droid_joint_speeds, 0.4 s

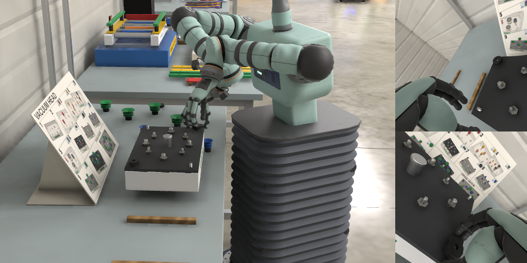R joints 120 11 -94 98 -136 116 -75, 396 90 121, 0 0 -100, 83 -55 0, 42, tips 12 12 104, 20 66 105, 5 67 105. L joints 96 84 -73 127 109 -118 142, 471 291 219, 0 0 -100, -77 -64 0, 38, tips 13 -14 105, 20 -65 106, 5 -64 105. Torso joints 216. Base. Camera 1005 1622 750, -35 -86 -37, -93 37 0

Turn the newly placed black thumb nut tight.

[0.03, -0.04, 0.02, 0.06, 0.01, 0.04, 0.07, 0.48, 0.000, 0.000, 0.000, 0.000, 0.000, 0.000, 0.000, 0.000, 0.000, 0.00, 0.00, 0.00, 0.00, 0.00, 0.00, 0.00, 0.53, 0.000, 0.000, 0.000, 0.000, 0.000, 0.000, 0.000, 0.000, 0.000, 0.000, 0.000, 0.000, 0.000]
